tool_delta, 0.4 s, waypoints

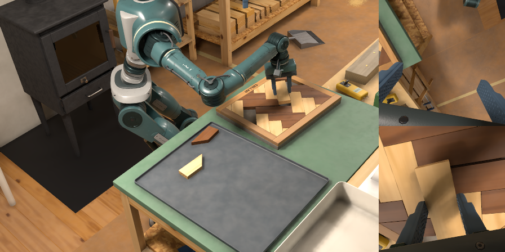R 261 1053 1498, 10 100 0, -100 10 0, 43. L 144 825 1841, 0 100 0, -13 0 99, 110. Base. Camera 1125, -5 62 78, 100 9 0

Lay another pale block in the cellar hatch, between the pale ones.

R487492508501500506494 L500500500 B500500500
